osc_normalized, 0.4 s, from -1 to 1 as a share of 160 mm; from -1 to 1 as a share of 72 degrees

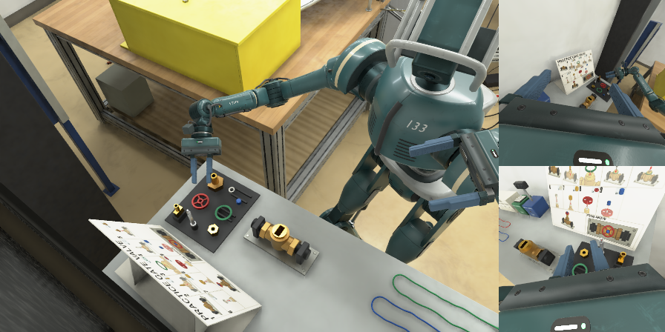R 593 -236 174, 46 74 -48, 85 -53 -1, 32. L 297 224 498, 85 -46 -26, -48 -88 -4, 110. Base. Camera 716 440 1077, -23 -56 -79, -87 49 -10

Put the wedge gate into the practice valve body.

[0.413, -0.194, -0.202, -0.046, 0.027, -0.202, 0.42, 0.000, 0.000, 0.000, 0.000, 0.000, 0.000, -1.00, 0.000, 0.000, 0.000]
